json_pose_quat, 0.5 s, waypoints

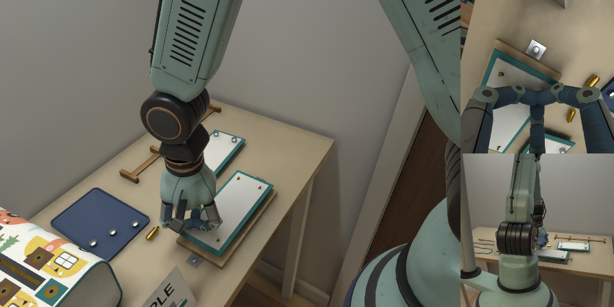R 336 122 41, -1 0 -100, 98 18 -1, 0, tips 0 -5 131, 5 4 131, -6 3 132. Base. Camera 12 347 540, 54 -54 -65, -72 -69 -3
{"arm": {"position": [0.336, 0.122, 0.041], "rotation": [0.002, -0.639, -0.769, 0.002], "gripper": 0.000, "thumb": [0.000, -0.005, 0.131], "index": [0.005, 0.004, 0.131], "middle": [-0.006, 0.003, 0.132]}, "base": [0.000, 0.000, 0.000]}

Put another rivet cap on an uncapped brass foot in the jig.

{"arm": {"position": [0.357, 0.143, 0.066], "rotation": [0.000, -0.517, -0.856, 0.002], "gripper": 0.019, "thumb": [0.000, -0.017, 0.132], "index": [0.015, 0.009, 0.132], "middle": [-0.015, 0.009, 0.133]}}
